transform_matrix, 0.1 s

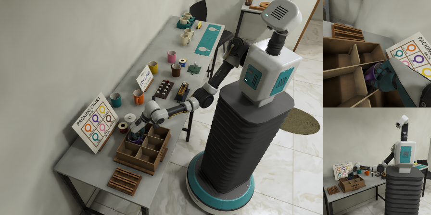R 615 -220 86, -5 -1 -100, 99 -11 -5, 0, tips 18 36 126, 21 52 121, 5 49 116, -10 40 66, -21 39 60. Base. Camera 907 563 1227, -34 -60 -73, -88 48 1
matrix: 0.107 0.993 -0.048 0.615 0.994 -0.108 -0.008 -0.220 -0.013 -0.047 -0.999 0.086; gripper: 0.000; thumb: 0.018 0.036 0.126; index: 0.021 0.052 0.121; middle: 0.005 0.049 0.116; ring: -0.010 0.040 0.066; little: -0.021 0.039 0.060
base: 0.000 0.000 0.000

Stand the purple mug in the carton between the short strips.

matrix: 0.099 0.994 -0.050 0.614 0.995 -0.099 -0.008 -0.221 -0.013 -0.049 -0.999 0.079; gripper: 0.001; thumb: 0.018 0.034 0.126; index: 0.021 0.054 0.122; middle: 0.005 0.051 0.117
